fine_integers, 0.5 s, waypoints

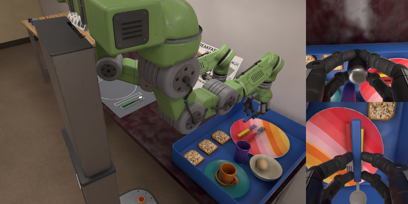R 614 -130 146, 0 0 -100, -16 99 0, 9, tips 18 -12 147, 18 13 146, -18 13 146, -18 -12 146. L 479 -9 159, 0 0 -100, 99 10 0, 5, tips 19 11 145, 18 -10 145, -18 -10 145, -18 11 145. Base. Camera -190 -606 823, 40 69 -60, 87 -50 0
61383,-13049,14582,2586,-31303,-44,867,1844,-1195,14659,1842,1272,14624,-1842,1269,14637,-1842,-1204,14627,47866,-931,15925,-20979,-23292,-5,509,1927,1079,14499,1842,-1029,14456,-1842,-984,14489,-1842,1101,14487,0,0,0

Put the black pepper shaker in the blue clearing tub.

61299,-12884,14684,2592,-31315,14,0,1845,9,14117,1842,-343,13889,-1842,-363,13897,-1842,396,13895,47768,-755,15999,-20999,-23322,26,0,1783,277,14139,1842,55,13933,-1842,210,13939,-1842,-164,13915,1734,-5950,-146
